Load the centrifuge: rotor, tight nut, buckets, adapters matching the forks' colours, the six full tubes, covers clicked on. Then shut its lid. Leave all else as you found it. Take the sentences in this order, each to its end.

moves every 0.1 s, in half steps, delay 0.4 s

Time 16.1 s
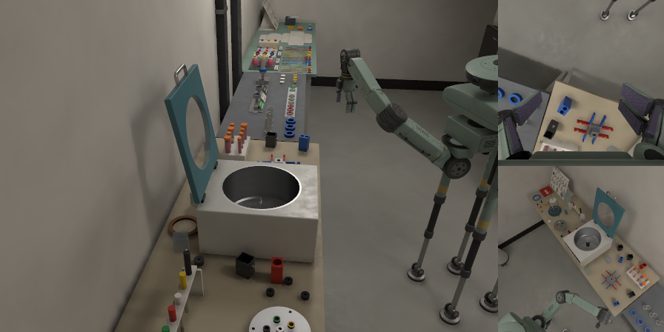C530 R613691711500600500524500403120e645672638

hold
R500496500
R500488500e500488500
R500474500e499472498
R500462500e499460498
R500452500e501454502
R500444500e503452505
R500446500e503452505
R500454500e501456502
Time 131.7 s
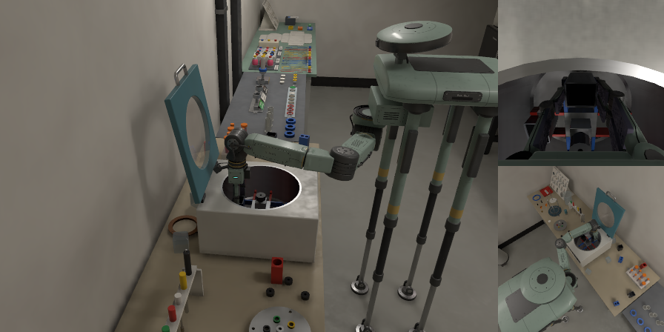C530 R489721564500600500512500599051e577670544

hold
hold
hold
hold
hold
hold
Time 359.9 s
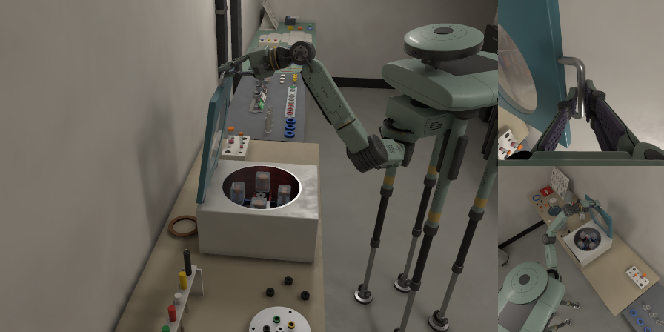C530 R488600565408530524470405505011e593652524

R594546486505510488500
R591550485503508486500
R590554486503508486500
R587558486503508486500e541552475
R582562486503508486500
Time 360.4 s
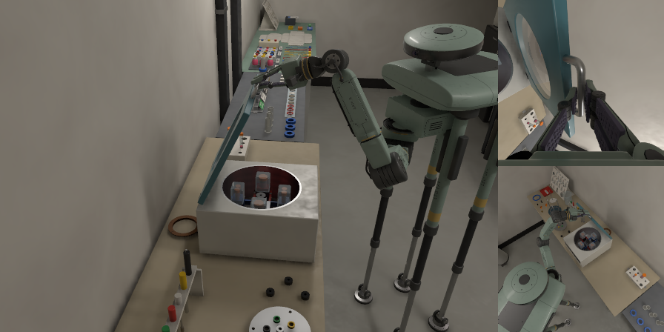C530 R513610562413538531462408505011e607662513

R581566487503508486500
R573570487503508486500
R572574488505508488500
R567578488503508489500
R563580488502508487500e536572497
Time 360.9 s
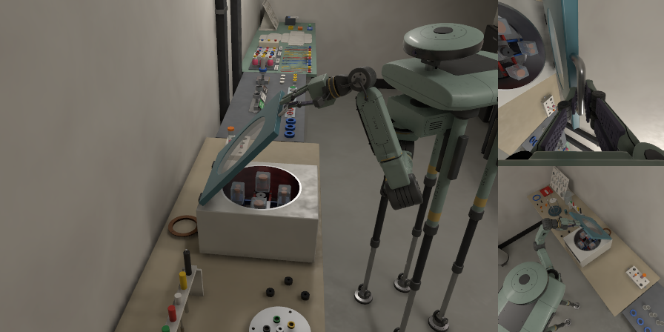C530 R535626559420546538453412506011e619676507

R558584489503508486500
R554586489503508486500
R549590489503508486500
R545592490503508486500
R539596491503508486500
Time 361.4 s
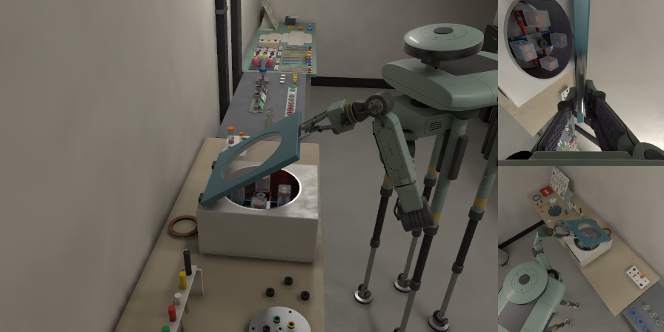C530 R552648557427552545445417507011e629697505

R533596490502508487500
R527594491503506489500e546570531
R523592491503506489500e547562532
R516580493501506490500e540548528
R512570493501506490500e541532522
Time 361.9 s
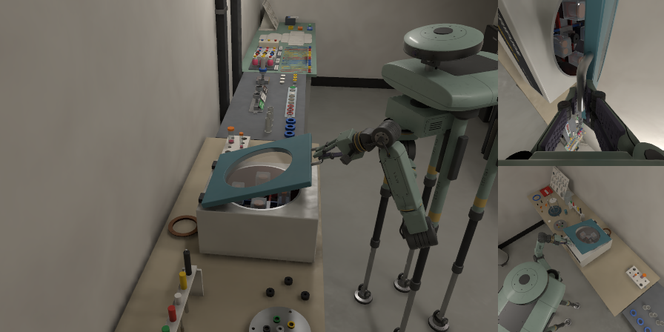C530 R562673555436557552437423507011e639719510

R508556493499506491500e533520516
R506546494500504493500
R505536492499504494500e513514511
R503528493e517504506
R503522493498502497500e520498502
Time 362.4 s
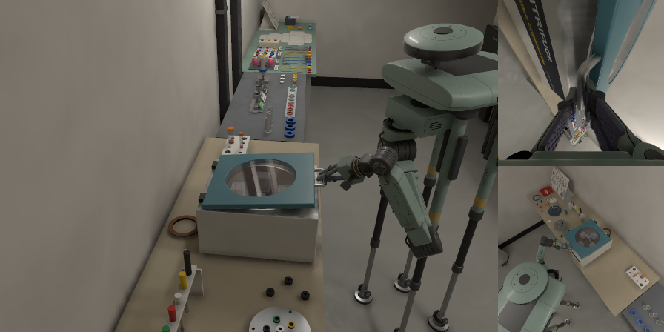C530 R566693555443559556432427508011e650733518

R503518493e519496500
R503510493e512494497
hold
hold
R501506497
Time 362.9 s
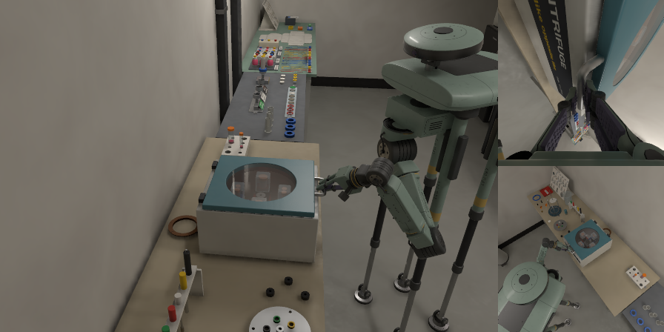C530 R566700555444560557431428508011e654736521

R500502500498504497517
R500500500
hold
hold
R498500501501500497500
hold
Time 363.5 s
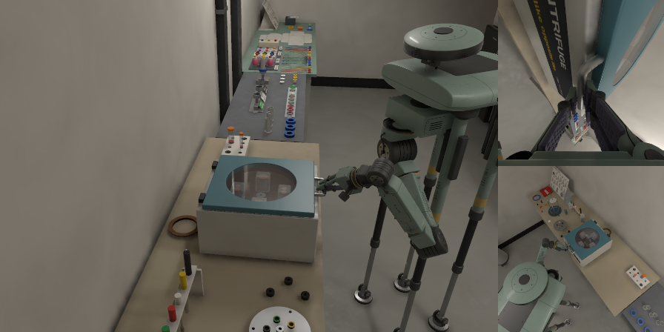C530 R566701555444560557431428508013e655736521

R502498499
R511486487
R524468474
R534442463
R538428461500500500540
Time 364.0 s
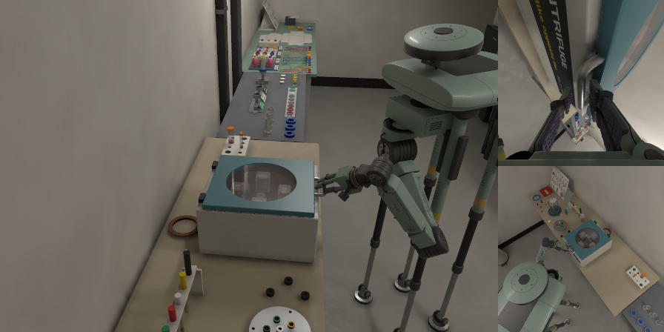C530 R566700555446561558430429509028e654735520

R532432467500500500540
R522444475500500500540
R511468487500500500540
R502490496500502500540
R500500500500500500534
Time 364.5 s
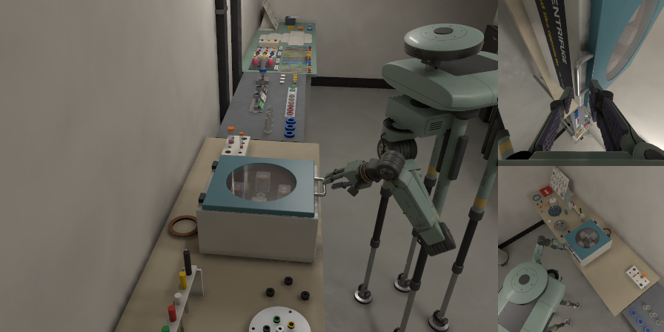C530 R574688547446561557430430509031e658723515

R500502500500500500500
R500500500
hold
hold
hold
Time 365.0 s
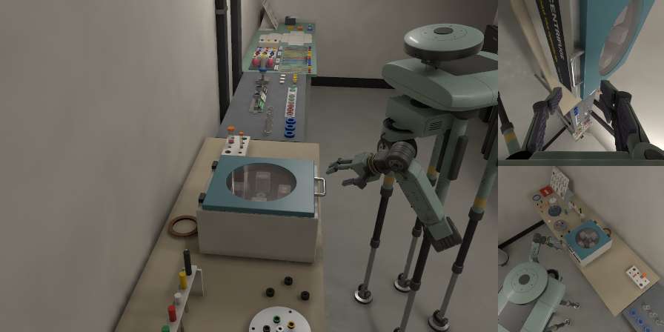C530 R576682545446562557430430509073e659720513

hold
hold
R499502498
hold
hold
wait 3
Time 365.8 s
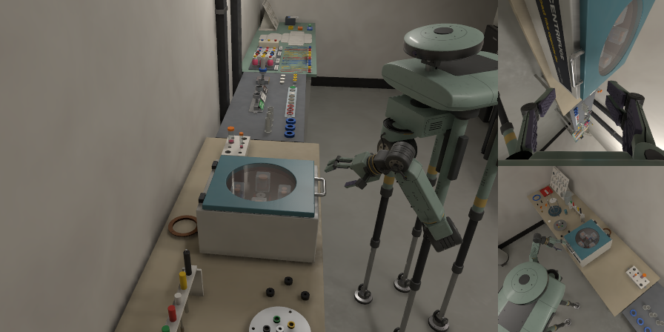C530 R575682545446561557430429509085e659720513

hold
hold
hold
hold
hold
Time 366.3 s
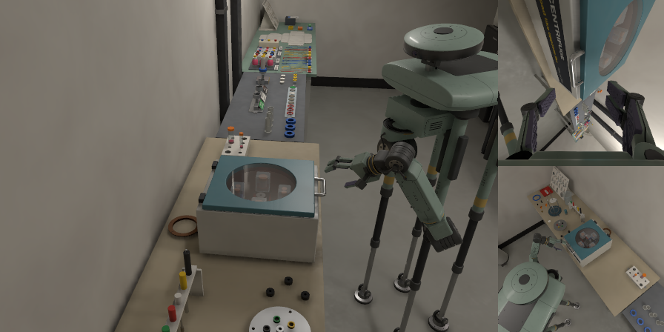C530 R575682545446561557430429509085e659720513

hold
hold
hold
hold
hold
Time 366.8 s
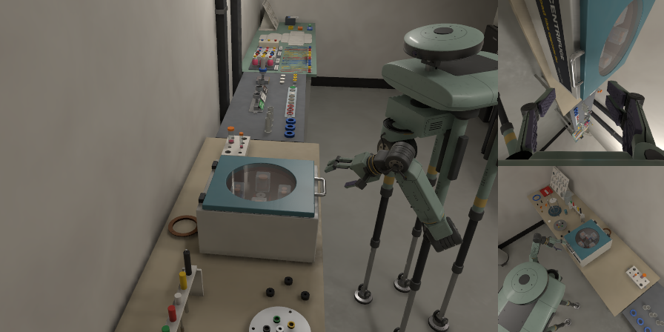C530 R575682545446561557430429509085e659720513

done
